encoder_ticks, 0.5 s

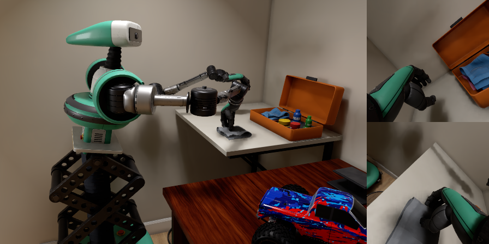R joints 100 28 -90 70 110 -67 -51, 596 -55 18, 5 -14 -99, 3 99 -14, 35, tips 15 21 124, 21 71 125, 4 72 125, -12 73 121, -27 75 109. L joints 73 17 -35 69 12 -53 30, 802 154 145, 54 0 -84, -84 1 -54, 35, tips 15 -22 124, 22 -72 125, 4 -72 125, -13 -72 122, -28 -74 109. Torso joints 189. Base. Camera -102 -1298 498, 33 89 -31, 94 -35 1
3183,2366,1019,2849,3294,1286,1466,35,15,21,124,21,71,125,4,72,125,-12,73,121,-27,75,109,2880,2241,1647,2829,2182,1450,2393,35,15,-22,124,22,-72,125,4,-72,125,-13,-72,122,-28,-74,109,189,0,0,2048

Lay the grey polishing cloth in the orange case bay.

3181,2366,1017,2848,3292,1287,1465,24,15,28,125,21,66,125,4,66,125,-12,67,121,-27,68,109,2881,2240,1647,2827,2182,1451,2393,34,15,-22,124,21,-72,125,4,-72,125,-12,-72,122,-28,-74,109,188,0,0,2048
